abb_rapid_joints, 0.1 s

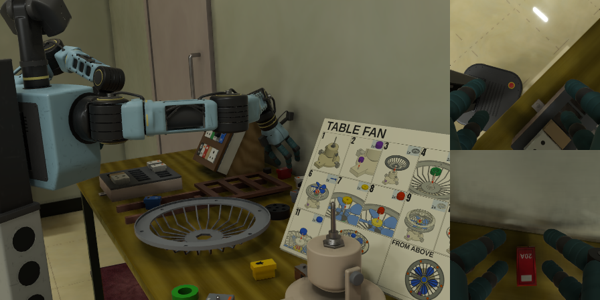R joints 87 46 -91 71 67 -68 142, 666 -347 58, 44 -17 -88, -36 -93 0, 36, tips 19 -26 131, 19 26 131, -19 26 131, -19 -26 131. L joints 119 14 -97 122 128 -102 -62, 243 81 159, -12 46 -88, 97 26 0, 77, tips 19 47 131, 19 -46 131, -19 -47 131, -19 47 131. Torso joints 597. Base. Camera -727 -1148 481, 78 58 -23, 59 -81 -6
T_ROB_R: MoveAbsJ [87.3,46.0,-91.3,71.3,67.4,-67.7,141.8], vmax, fine, tool0;
T_ROB_R: g_MoveTo 36.0;
T_ROB_R: Set_thumb [18.6,-26.1,131.4];
T_ROB_R: Set_index [18.6,26.1,131.3];
T_ROB_R: Set_middle [-18.6,25.9,131.2];
T_ROB_R: Set_ring [-18.6,-26.1,131.2];
T_ROB_L: MoveAbsJ [118.8,14.4,-96.6,122.4,127.7,-101.5,-61.9], vmax, fine, tool0;
T_ROB_L: g_MoveTo 77.0;
T_ROB_L: Set_thumb [19.0,46.8,130.7];
T_ROB_L: Set_index [18.6,-46.5,131.2];
T_ROB_L: Set_middle [-18.6,-46.5,131.1];
T_ROB_L: Set_ring [-18.6,46.7,131.4];
Set_torso [596.8];
Set_base [0.0,0.0,0.0];

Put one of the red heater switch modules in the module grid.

T_ROB_R: MoveAbsJ [85.8,46.3,-91.3,71.2,67.1,-65.7,140.8], vmax, fine, tool0;
T_ROB_R: g_MoveTo 36.3;
T_ROB_R: Set_thumb [18.6,-26.3,131.4];
T_ROB_R: Set_index [18.6,26.6,131.4];
T_ROB_R: Set_middle [-18.6,26.3,131.2];
T_ROB_R: Set_ring [-18.6,-26.5,131.2];
T_ROB_L: Set_thumb [19.0,47.0,130.6];
T_ROB_L: Set_index [18.6,-46.6,130.8];
T_ROB_L: Set_middle [-18.6,-46.8,131.1];
T_ROB_L: Set_ring [-18.6,46.3,131.1];
